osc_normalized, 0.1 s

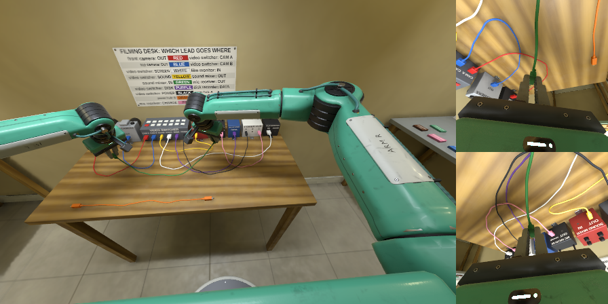R 665 16 145, 36 -22 -91, 51 86 -1, 11. L 606 423 139, 25 34 -90, -79 61 1, 11. Base. Head -4 43. Camera 138 -4 562, 73 -5 -69, -7 -100 0

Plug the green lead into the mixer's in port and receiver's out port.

[0.095, -0.067, -0.021, 0.006, 0.002, 0.116, 1.00, 0.067, -0.135, 0.010, -0.005, 0.005, -0.085, 1.00, 0.000, 0.000, 0.000, 0.000, 0.000]
